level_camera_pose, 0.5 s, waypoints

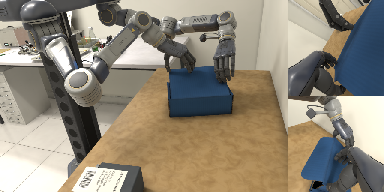R 102 327 830, 10 98 18, 97 -6 -22, 68, tips 13 3 124, 21 86 126, 4 86 125, -12 87 122, -28 89 109. L 269 372 793, 12 94 -32, 55 20 81, 63, tips 15 -8 124, 21 -86 126, 4 -87 126, -12 -87 121, -28 -89 109. Base. Camera 1246, -6 46 88, 99 12 0
R526582458510598518597494478068t500500500i500500500m500500500r500500500l500500500 L567593448512594468555520581063t500500500i500500500m500500500r500500500l500500500 B500500500

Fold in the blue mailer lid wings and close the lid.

R526582458508598519598496480065t502503500 L564606449516594471556516581062i500502500l500501500 B500500501
